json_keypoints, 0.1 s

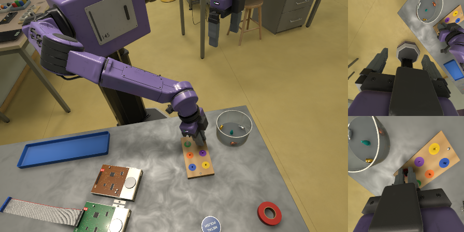R 643 -66 33, 26 10 -96, 36 -93 0, 13. L 562 137 317, 0 0 -100, 0 -100 0, 94. Camera 899 -361 643, -51 39 -76, 69 72 -10
{"right": {"points": [611.7, -77.5, 147.9, 636.7, -50.4, 32.5, 648.6, -81.6, 32.5]}, "left": {"points": [561.8, 136.8, 437.5, 562.0, 79.8, 317.5, 562.0, 193.8, 317.5]}}

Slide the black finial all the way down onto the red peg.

{"right": {"points": [611.8, -77.5, 147.5, 634.8, -45.6, 32.0, 650.4, -86.4, 32.1]}, "left": {"points": [561.9, 136.6, 437.4, 562.1, 79.6, 317.4, 562.0, 193.6, 317.4]}}
